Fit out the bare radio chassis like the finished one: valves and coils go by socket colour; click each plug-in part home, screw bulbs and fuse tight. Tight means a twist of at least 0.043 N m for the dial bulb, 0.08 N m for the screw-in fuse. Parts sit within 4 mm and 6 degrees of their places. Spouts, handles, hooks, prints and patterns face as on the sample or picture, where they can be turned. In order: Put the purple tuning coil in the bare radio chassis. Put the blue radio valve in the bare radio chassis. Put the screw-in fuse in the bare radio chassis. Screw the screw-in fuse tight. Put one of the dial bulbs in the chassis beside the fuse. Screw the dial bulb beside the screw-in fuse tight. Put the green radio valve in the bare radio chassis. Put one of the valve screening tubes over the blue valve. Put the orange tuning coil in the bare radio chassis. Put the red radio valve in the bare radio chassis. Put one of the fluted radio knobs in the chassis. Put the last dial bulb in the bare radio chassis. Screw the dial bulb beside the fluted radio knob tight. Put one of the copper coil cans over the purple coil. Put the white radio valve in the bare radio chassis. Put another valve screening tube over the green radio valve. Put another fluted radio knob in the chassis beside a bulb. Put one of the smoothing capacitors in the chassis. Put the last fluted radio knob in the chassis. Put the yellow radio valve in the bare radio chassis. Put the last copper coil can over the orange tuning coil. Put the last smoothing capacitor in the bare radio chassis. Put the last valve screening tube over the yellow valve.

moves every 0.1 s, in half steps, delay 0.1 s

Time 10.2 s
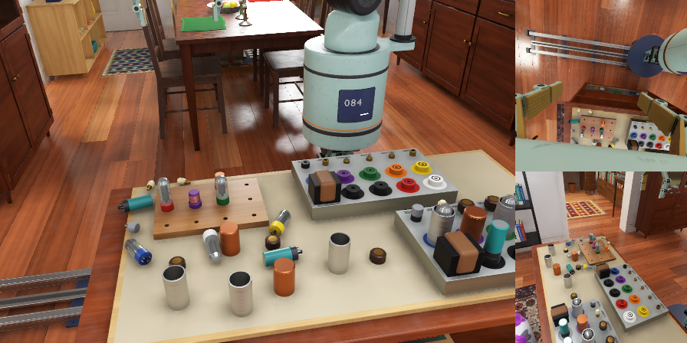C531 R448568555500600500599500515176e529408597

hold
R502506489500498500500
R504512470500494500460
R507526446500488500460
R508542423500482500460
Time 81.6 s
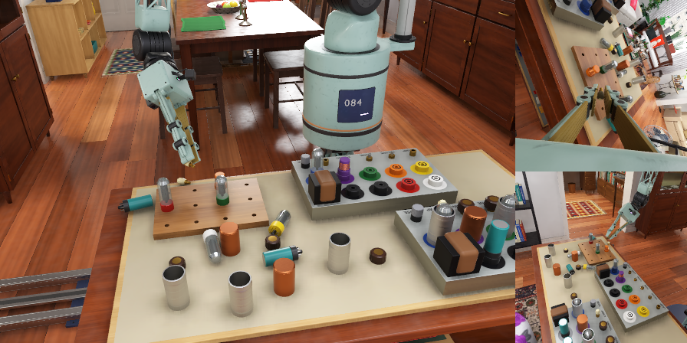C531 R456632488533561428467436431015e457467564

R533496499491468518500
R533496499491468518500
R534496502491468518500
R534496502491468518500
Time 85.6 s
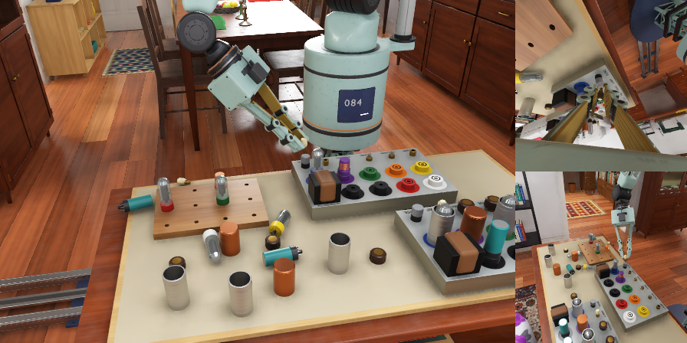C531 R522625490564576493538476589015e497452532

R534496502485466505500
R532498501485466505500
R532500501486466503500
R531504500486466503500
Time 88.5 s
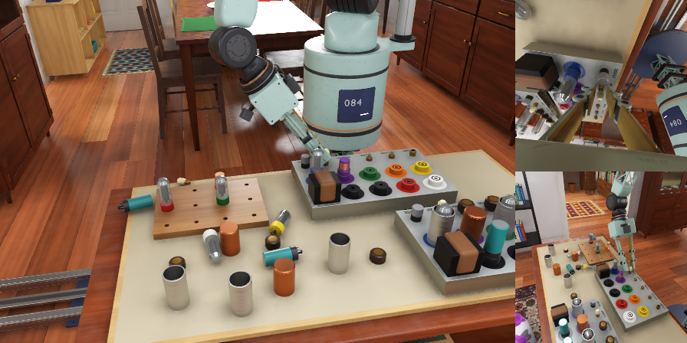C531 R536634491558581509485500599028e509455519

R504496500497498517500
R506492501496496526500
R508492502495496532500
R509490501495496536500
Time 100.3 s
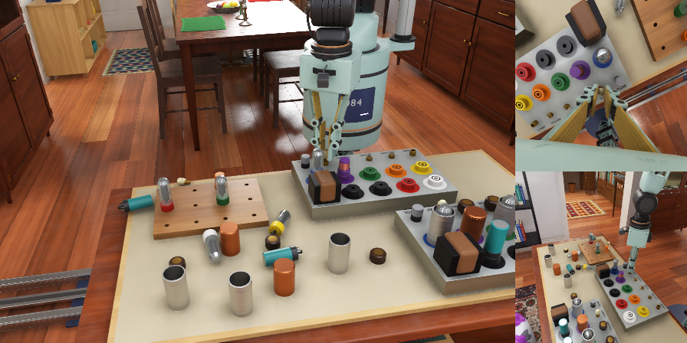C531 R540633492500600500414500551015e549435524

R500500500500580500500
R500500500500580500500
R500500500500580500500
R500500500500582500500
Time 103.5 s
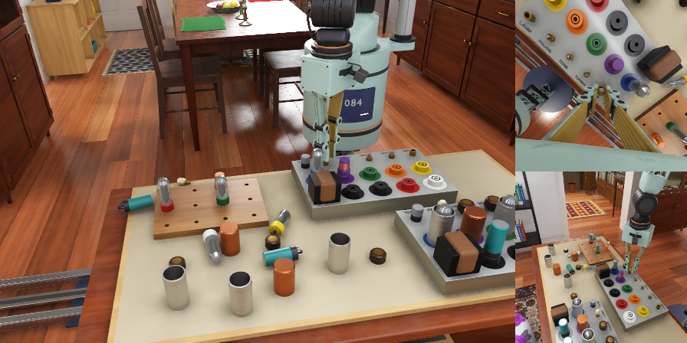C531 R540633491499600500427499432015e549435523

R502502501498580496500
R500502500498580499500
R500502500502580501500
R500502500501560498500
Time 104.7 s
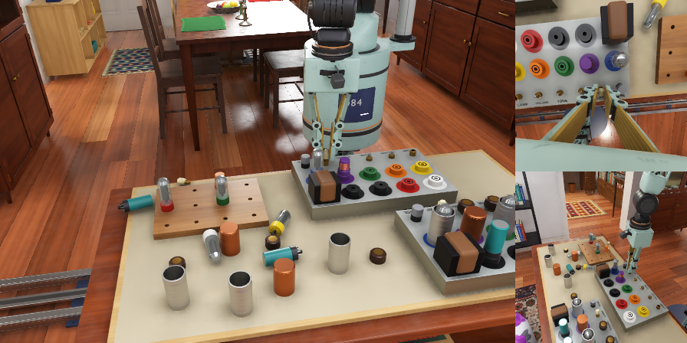C531 R540633492500600500400500508021e549435523

R500500500
R502498501500480500500
R500498500500448500500
R500500500500426500500
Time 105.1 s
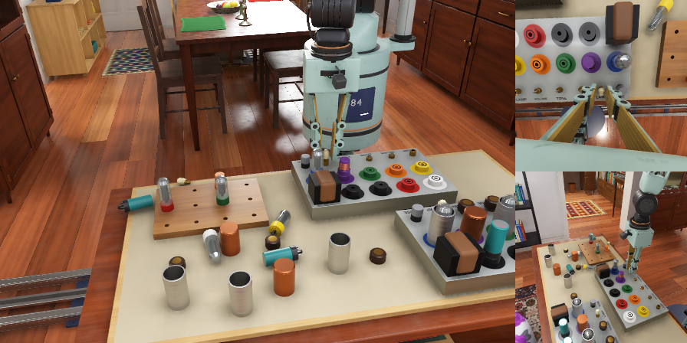C531 R540633492500600500400500496024e549435523

R500500500500420500500
R500500500500420500500
R500500500500418500500
R500500500500418500500
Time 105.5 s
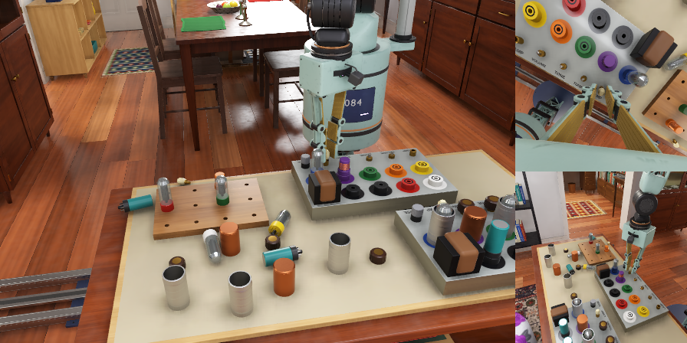C531 R540633492500600500420500440024e549435523

R500500500500420500500
R500500500500420500500
R500500500500420500500
R500500500500420500500
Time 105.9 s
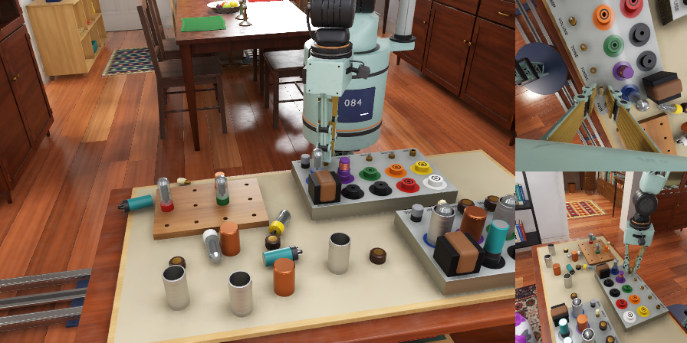C531 R540633492500600500471500404024e549435523

R500500500500420500500
R500500500500420500500
R500500500500420500500
R500500500500420500500
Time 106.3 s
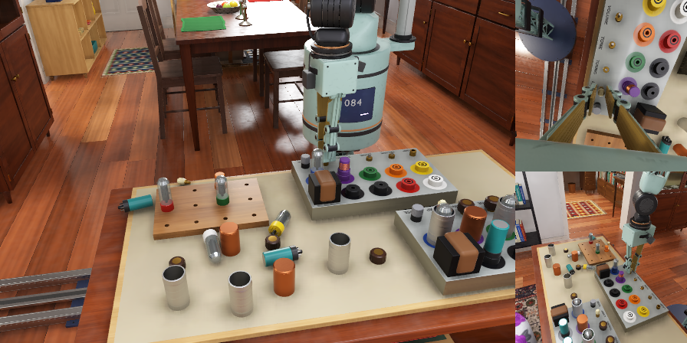C531 R540633492500600500532500405024e549435523

R500500500500420500500
R500500500500420500500
R500500500500420500500
R500500500499420502500
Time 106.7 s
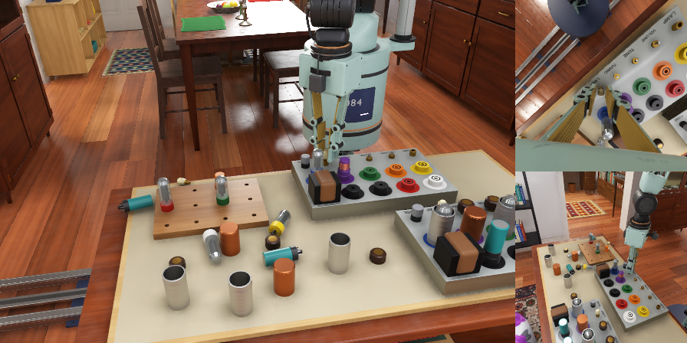C531 R540633492500600500581500442024e549435523

R500500500499420502500
R500500500500420500500
R498500499500420500500
R500500500500420500500
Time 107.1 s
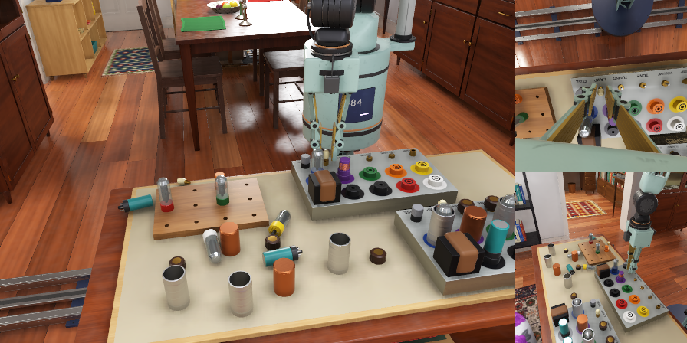C531 R540633492500600500600500500024e549435523

R500500500500420500500
R500502500500420500500
R500500500500420500500
R500500500500420500500
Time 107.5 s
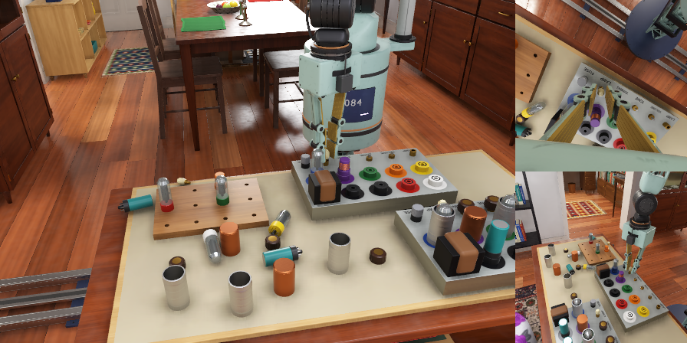C531 R540634492500600500581500558024e549435523

R500500500499420502500
R500500500499420502500
R500500500500420500500
R500500500500420500500
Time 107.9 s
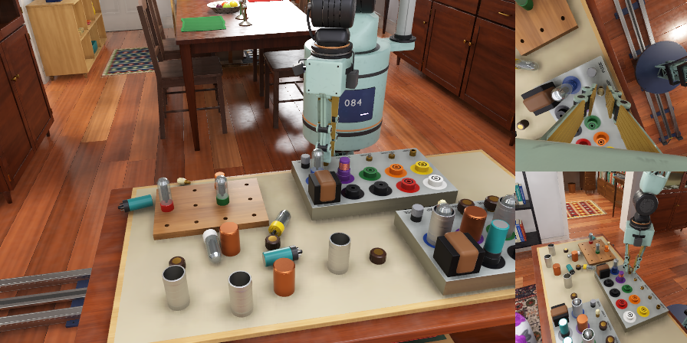C531 R540633492500600499533500595024e549435523

R500500500500420500500
R500500500500420500500
R498500499500420500500
R500500500500420500500
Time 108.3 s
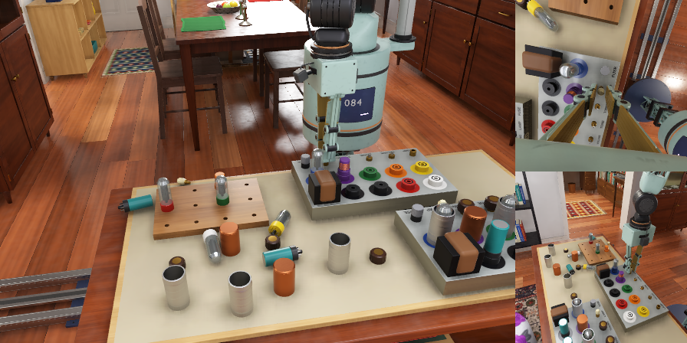C531 R540634491500600500472500596025e549435523

R502500501500420500500
R500500500499420502500
R500500500499422502500
R500500500500444500500
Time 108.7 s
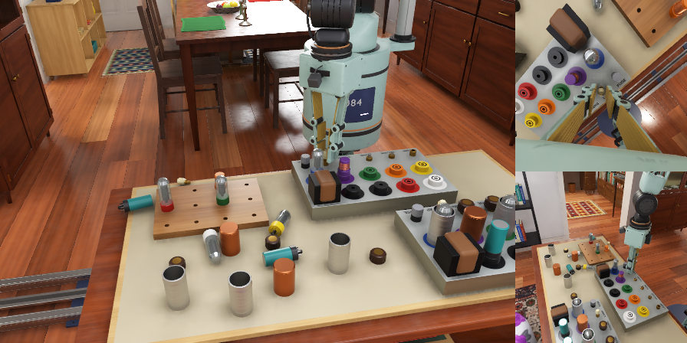C531 R540633492500600500421500562024e549435523

R500500500500476500500
R500500500
hold
R500500500500502500485
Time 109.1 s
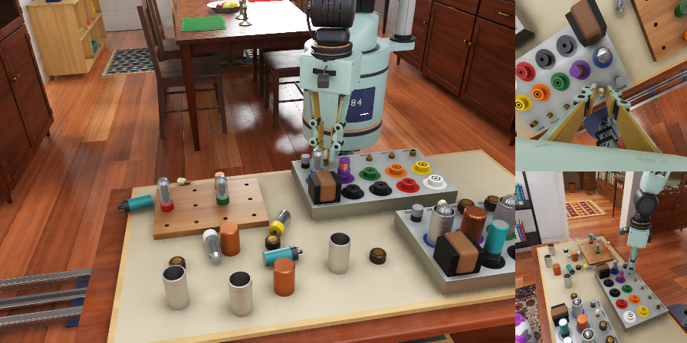C531 R540633492500600499411500546025e549435523

R500500500
hold
hold
hold
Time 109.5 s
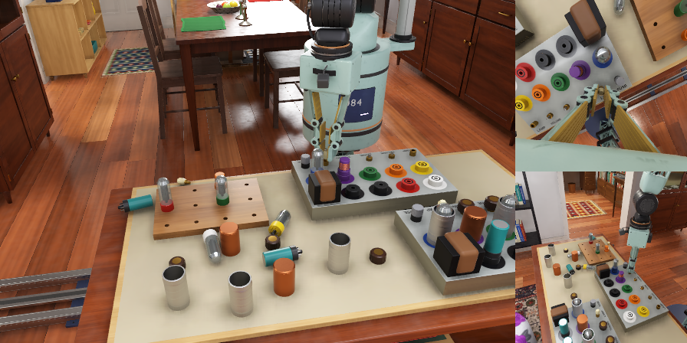C531 R540633492500600500412500547015e549435523

R500500500500524500500
R500500500500558500500
R500500500500576500500
R500502500501580498500
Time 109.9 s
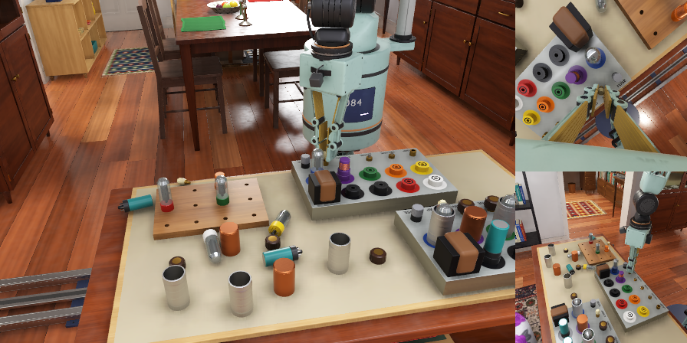C531 R541633492500600499429500570015e549435523

R500502500501580498500
R500502500500580500500
R500502500501580503500
R500502500501580498500
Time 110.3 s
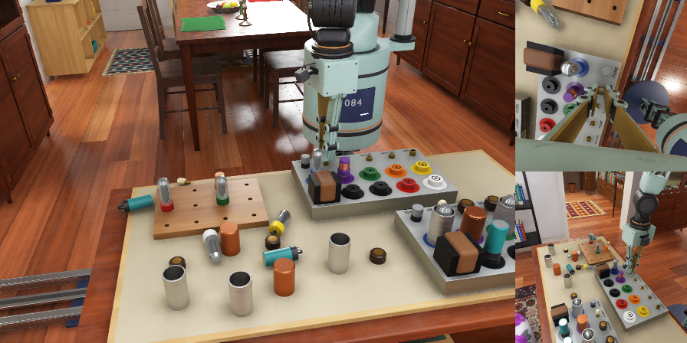C531 R541633491499600499483500598015e549435523

R500502500499582497500
R499502502500582500500
R497502501502582504500
R499502502501580498500
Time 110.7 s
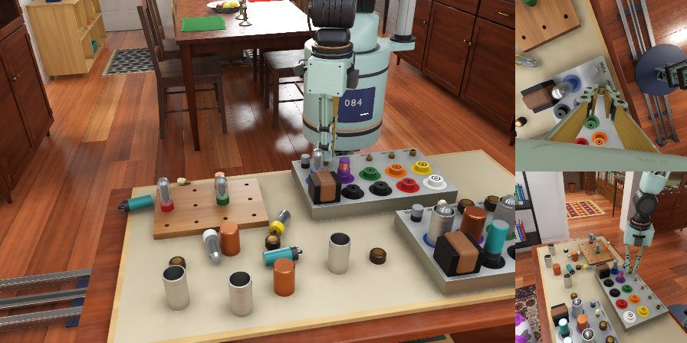C531 R541634491499600500543500590015e549435523

R501502503498582496500
R499502502499584502500
R499502502504582505500
R499502502501580498500
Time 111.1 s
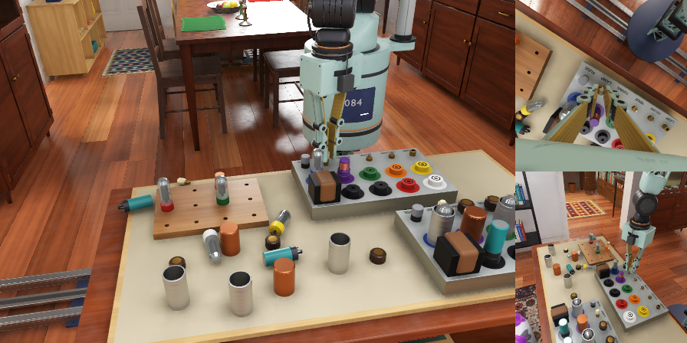C531 R540634491498600500588501548015e549435523

R501502503498580496500
R501502503500582500500
R501502503503582502500
R501502503499580497500
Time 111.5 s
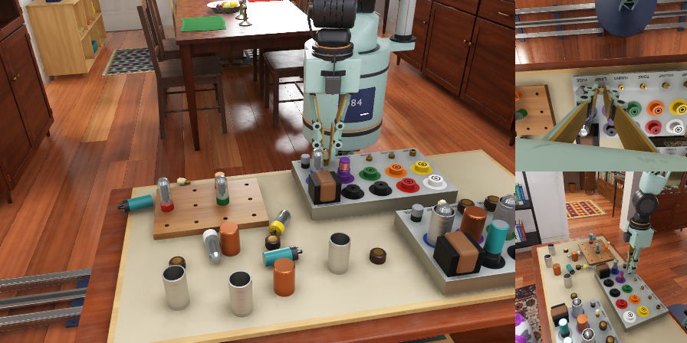C531 R540634491499600500599501488015e549435523

R501502503499582497500
R501502503502582501500
R501502503502580501500
R501502503498582499500
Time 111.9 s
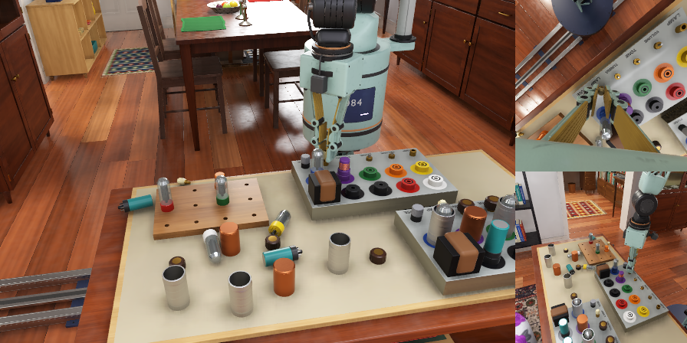C531 R540634491499600500574501433015e549436523

R502502501501582498500
R502502501501582498500
R502502501498582499500
R502502501498582499500
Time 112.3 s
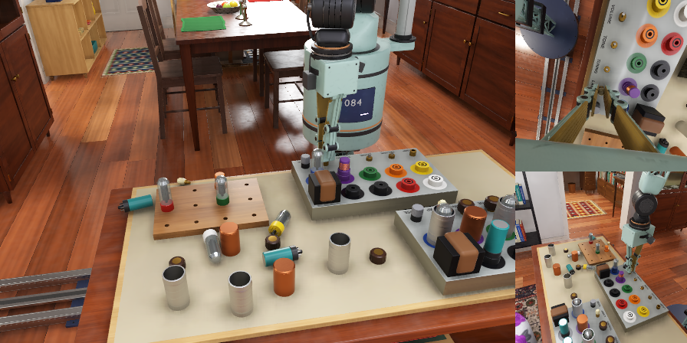C531 R540634491500600499521499402015e549436523

R502502501503580499500
R502502501501580498500
R502502501499582497500
R502502501500582500500
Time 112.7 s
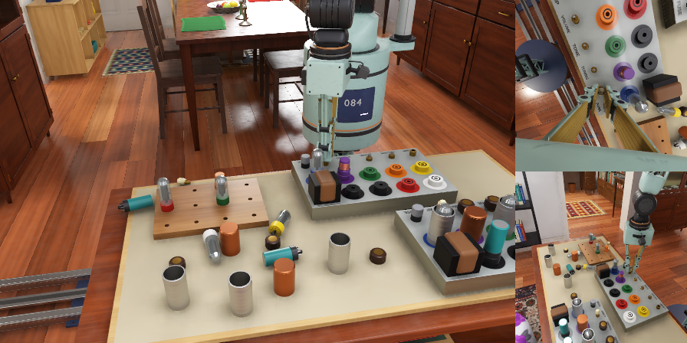C531 R540634491501600500460500408015e548436523

R502502501501580503500
R502502501498580499500
R503502499499584497500
R500502500500582500500
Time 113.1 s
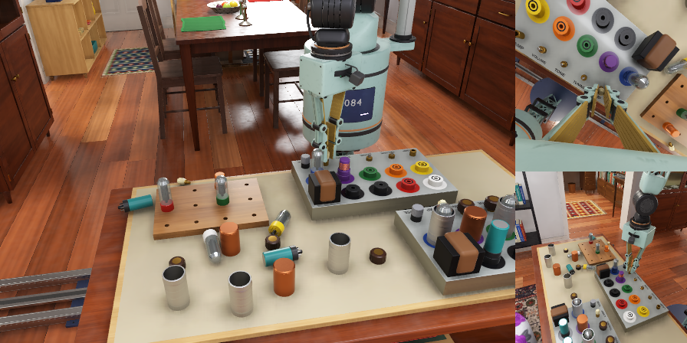C531 R540634492500600499414500449015e549435523

R500502500502580501500
R500502500498576499500
R500502500498550499500
R500502500500518500500
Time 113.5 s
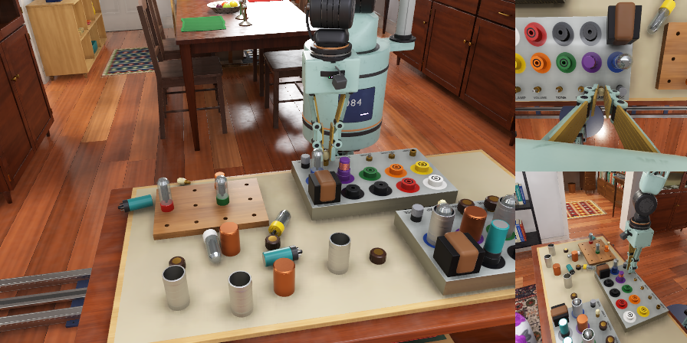C531 R540634492500600499400500504015e549436523

hold
hold
R500502500499500502510
R500502500500500500509
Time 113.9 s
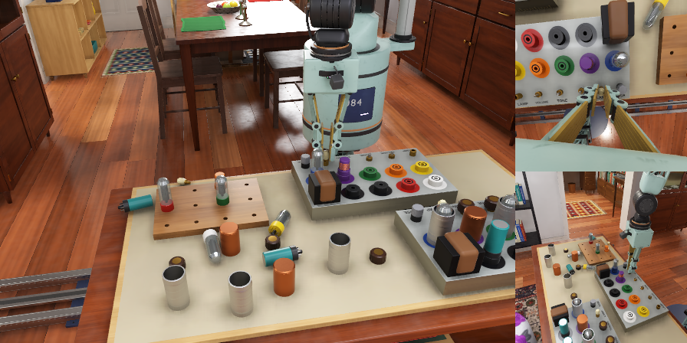C531 R540634492500600500400500507015e549436523

hold
hold
R500498500500494500500
R500498500500468500500
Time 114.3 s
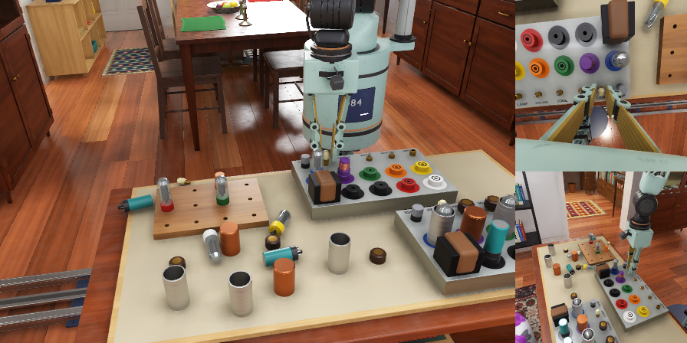C531 R540634492500600500400500507024e549436523

R500500500500438500500
R500500500500424500500
R500500500500420500500
R500500500500420500500
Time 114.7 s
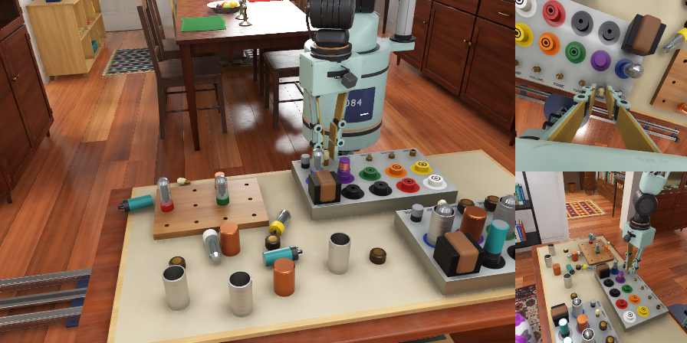C531 R540634492500600500408500461024e549436523

R500500500500420500500
R500500500500422500500
R500500500499422502500
R500500500499420502500
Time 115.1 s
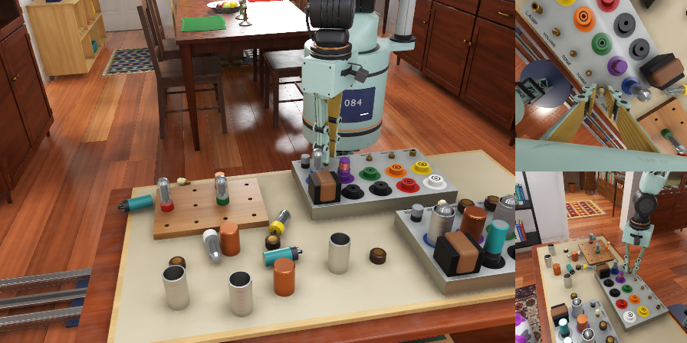C531 R540634492500600500447500415024e549436523

R500500500500420500500
R500500500500422500500
R500500500500420500500
R500500500500420500500
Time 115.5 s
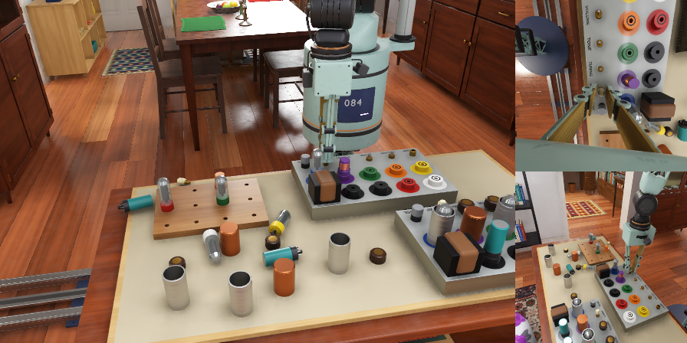C531 R540634492500600500506499400024e549436523

R498500499502422501500
R500500500502422501500
R500500500500420500500
R500500500500420500500
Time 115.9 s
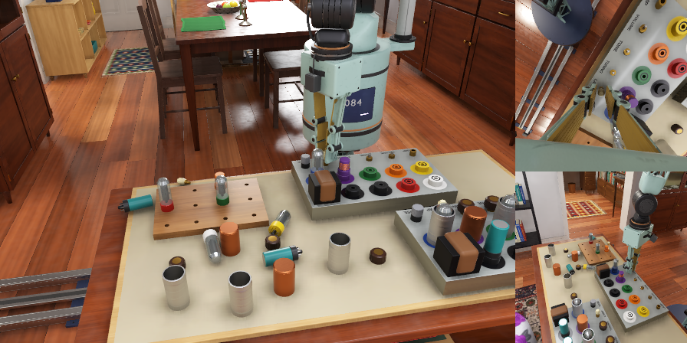C531 R540634492500600500562500422024e549436523

R500500500500422500500
R500500500500422500500
R500500500500420500500
R500500500500420500500
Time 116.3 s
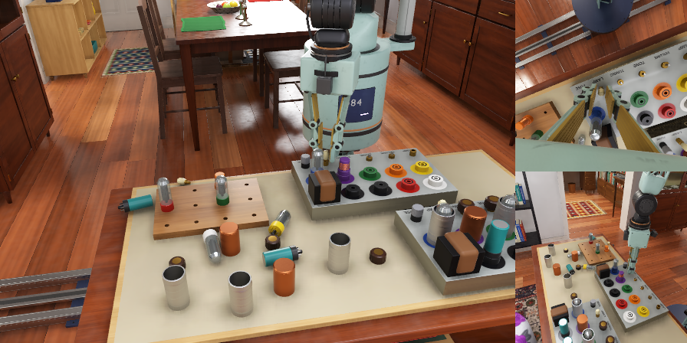C531 R540634492500600500596500472024e549436523

R500500500500420500500
R500500500500422500500
R500500500500450500500
R500500500500482500500
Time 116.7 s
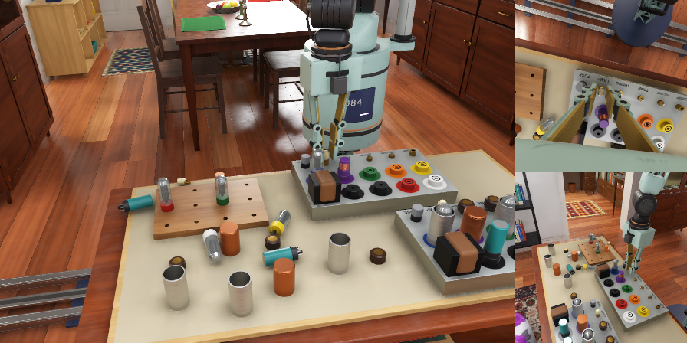C531 R540634491500600500596500530024e549436523

hold
R500500500500500500500
hold
hold
R500500500500500500486
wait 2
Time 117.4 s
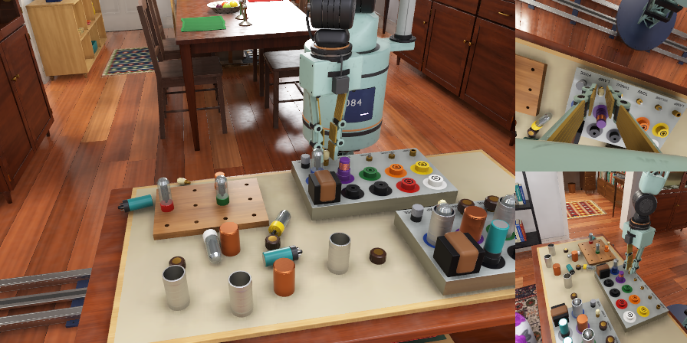C531 R540634492500600500594500533024e549436523

hold
R500500500500504500500
R500500500500528500500
R500500500500560500500
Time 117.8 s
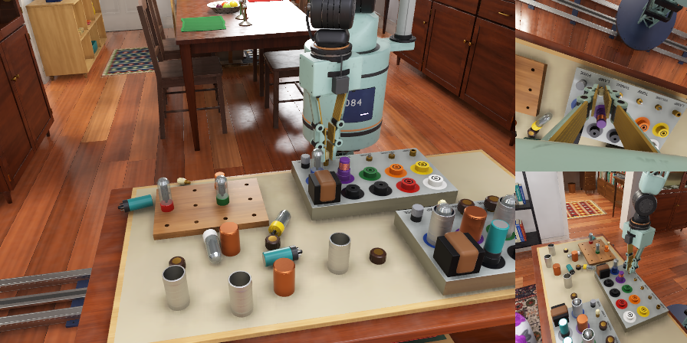C531 R540634491500600500595500532015e549436523

R500500500500576500500
R500500500500578500500
R500500500500578500500
R500500500500578500500
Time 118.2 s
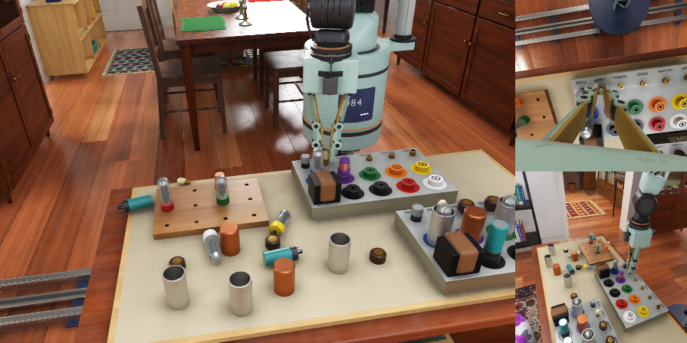C531 R540634491500600500598500480015e549436523

R500500500500578500500
R500502500500578500500
R500502500500580500500
R500502500500580500500
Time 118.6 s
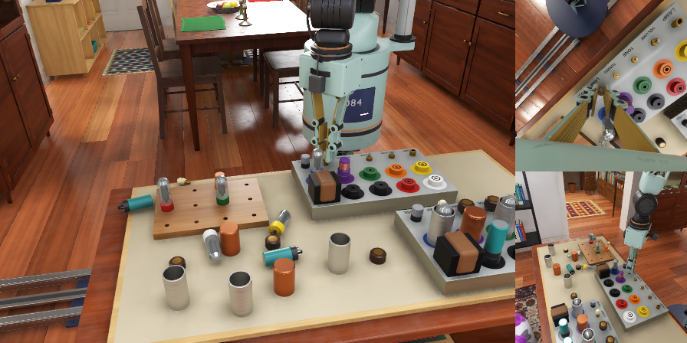C531 R540634491500600500569500428015e549436523

R500502500500580500500
R500502500500578500500
R500502500500578500500
R500502500500578500500
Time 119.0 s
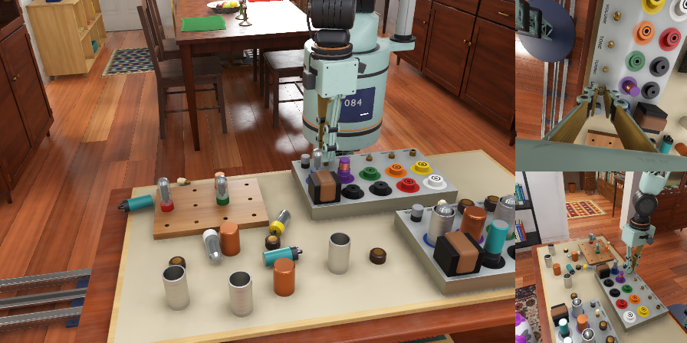C531 R540634491500600500515500401015e549436523

R499502502500580500500
R499502502500580500500
R499502502501580498500
R502502501501580498500
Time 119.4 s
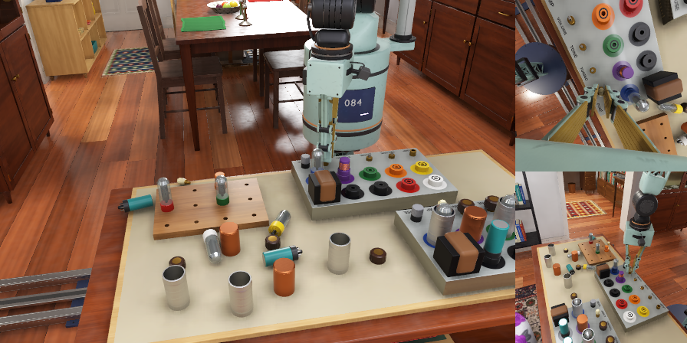C531 R540634491500600500456500410016e549436523

R500502500500580500500
R500500500499580502500
R500500500500580500500
R500500500500580500500
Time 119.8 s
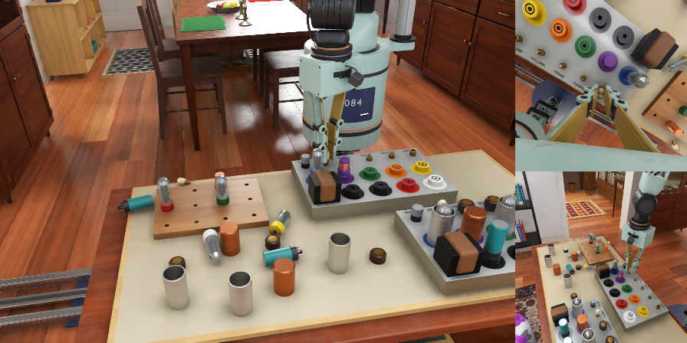C531 R540634491500600500413500451016e549436523

R500500500500580500510
R500500500500556500508
R500500500500524500500
hold
